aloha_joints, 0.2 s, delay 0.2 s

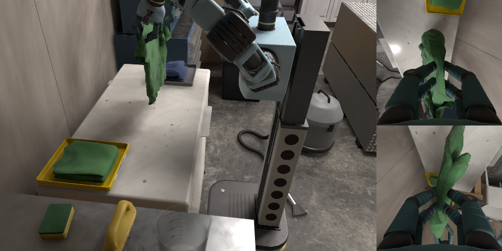R joints 130 53 -97 107 -57 66 56, 465 -84 380, 31 57 -76, -94 9 -31, 0, tips 18 -5 132, 19 10 132, -19 9 132, -19 -7 132. L joints 152 46 -116 99 -54 81 49, 465 162 409, 36 -22 -91, 93 5 36, 0, tips 19 9 132, 19 -6 132, -19 -12 131, -19 3 131. Torso joints 695. Base. Camera 193 1132 764, 10 -80 -59, -99 -13 1
[2.650, 0.802, -2.022, 1.735, -0.950, 1.418, 0.860, 0.00, 0.019, 0.009, 0.132, 0.019, -0.006, 0.132, -0.019, -0.012, 0.131, -0.019, 0.003, 0.131, 2.262, 0.926, -1.696, 1.870, -0.986, 1.148, 0.983, 0.00, 0.018, -0.005, 0.132, 0.019, 0.010, 0.132, -0.019, 0.009, 0.132, -0.019, -0.007, 0.132, 0.695, 0.000, 0.000, 0.000]

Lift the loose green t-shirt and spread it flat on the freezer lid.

[2.659, 0.628, -1.966, 1.603, -0.986, 1.618, 0.881, 0.00, 0.019, -0.022, 0.112, 0.019, 0.035, 0.097, -0.019, 0.028, 0.102, -0.019, -0.036, 0.097, 2.090, 1.030, -1.687, 1.977, -0.903, 0.934, 0.893, 0.00, 0.018, 0.025, 0.110, 0.019, -0.033, 0.099, -0.019, -0.033, 0.098, -0.019, 0.034, 0.098, 0.696, 0.000, 0.000, 0.000]
